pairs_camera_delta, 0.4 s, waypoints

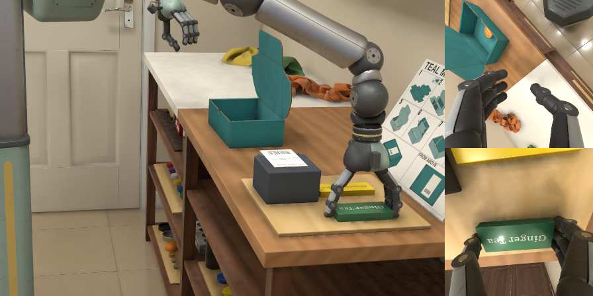R 293 126 1507, -1 97 22, 98 -4 20, 118, tips 0 -74 145, 23 66 146, 0 62 146, -23 62 146. L -122 -325 2221, 35 94 -1, -70 28 66, 40, tips 0 30 145, 23 -28 146, 0 -28 147, -23 -28 146. Base. Camera 1489, 5 -95 -32

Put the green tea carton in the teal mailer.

R: position x=+0 y=+2 z=+0 rotation rx=-0.3 ry=-0.1 rz=+0.2 grip=-18 thumb thumb_x=+0 thumb_y=+19 thumb_z=+4 index index_x=+0 index_y=-9 index_z=+2 middle middle_x=+0 middle_y=-13 middle_z=+2 ring ring_x=+0 ring_y=-13 ring_z=+2 | L: position x=+0 y=+0 z=+0 grip=+1 thumb thumb_x=+0 thumb_y=+0 thumb_z=+0 index index_x=+0 index_y=+0 index_z=+0 middle middle_x=+0 middle_y=-1 middle_z=+0 ring ring_x=+0 ring_y=+0 ring_z=+1 | base forward=+0 left=+0 turn_left=+0.0
